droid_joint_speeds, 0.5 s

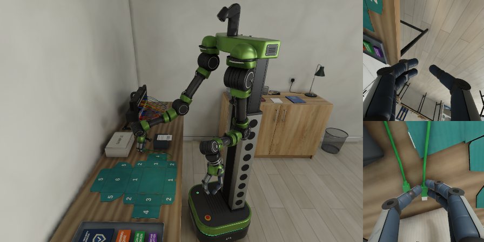R joints -13 31 50 -31 -105 -44, 607 -162 808, 10 -4 -99, 53 85 2, 6, tips 0 -11 145, 12 11 146, -12 14 147. L joints 33 -23 128 -28 -110 -35, 281 428 899, 33 34 -88, -94 6 -33, 22, tips 0 20 146, 12 -19 147, -12 -19 147. Torso joints 686. Base. Camera 602 1123 1706, -21 -86 -46, -97 24 -1

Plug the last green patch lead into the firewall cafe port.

[-0.20, -0.20, 0.57, -0.53, -0.19, -0.21, 1.00, 0.000, 0.000, 0.000, 0.000, 0.000, 0.000, 0.000, 0.000, 0.000, 0.00, 0.00, 0.00, 0.00, 0.00, 0.00, 0.83, 0.000, 0.000, 0.000, 0.000, 0.000, 0.000, 0.000, 0.000, 0.000, 0.000, 0.000, 0.000, 0.000]
